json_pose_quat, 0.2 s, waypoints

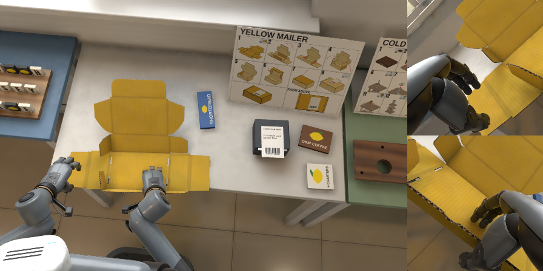R 391 -36 20, -1 10 -100, 98 19 1, 55, tips 18 12 123, 27 82 124, 6 83 124, -16 82 121. L 383 211 80, 18 -1 -98, -98 9 -18, 44, tips 17 -17 123, 26 -78 124, 6 -79 125, -15 -78 121. Base. Camera 88 -239 1298, 37 3 -93, 10 -99 1
{"right": {"position": [0.391, -0.036, 0.020], "rotation": [0.035, -0.634, -0.772, -0.034], "gripper": 0.055, "thumb": [0.018, 0.012, 0.123], "index": [0.027, 0.082, 0.124], "middle": [0.006, 0.083, 0.124], "ring": [-0.016, 0.082, 0.121]}, "left": {"position": [0.383, 0.211, 0.080], "rotation": [0.066, -0.672, 0.735, -0.064], "gripper": 0.044, "thumb": [0.017, -0.017, 0.123], "index": [0.026, -0.078, 0.124], "middle": [0.006, -0.079, 0.125], "ring": [-0.015, -0.078, 0.121]}, "base": [0.000, 0.000, 0.000]}

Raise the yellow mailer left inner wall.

{"right": {"position": [0.390, -0.036, 0.006], "rotation": [0.050, -0.633, -0.772, -0.021], "gripper": 0.063, "thumb": [0.016, 0.011, 0.123], "middle": [0.006, 0.099, 0.127], "ring": [-0.016, 0.083, 0.121]}, "left": {"position": [0.381, 0.221, 0.068], "rotation": [0.122, -0.681, 0.713, -0.113], "gripper": 0.039, "thumb": [0.017, -0.018, 0.123], "index": [0.026, -0.076, 0.124], "middle": [0.006, -0.078, 0.124], "ring": [-0.016, -0.078, 0.121]}}
